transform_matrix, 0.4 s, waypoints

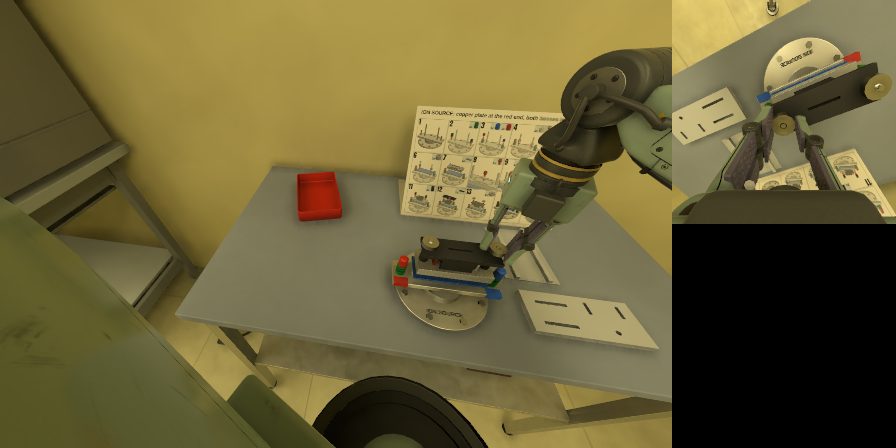R 602 -55 1015, 0 0 -100, -1 100 0, 27. Base. Head 33 45. Camera 224 44 1330, 59 39 -71, 55 -84 0
matrix: -1.000 -0.007 -0.001 0.602 -0.007 1.000 0.002 -0.055 0.001 0.002 -1.000 1.015; gripper: 0.027
base: 0.000 0.000 0.000
head: 0.578 0.785

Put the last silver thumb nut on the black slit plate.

matrix: -0.651 0.759 0.000 0.603 0.759 0.651 0.002 -0.055 0.001 0.001 -1.000 1.014; gripper: 0.023
head: 0.575 0.786
